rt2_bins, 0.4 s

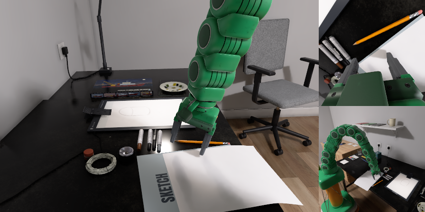R 408 -436 36, 20 -9 -98, -88 42 -22, 76. Camera 502 101 406, -3 -90 -43, -100 4 -2

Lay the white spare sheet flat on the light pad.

0 91 131 151 119 90 161 64
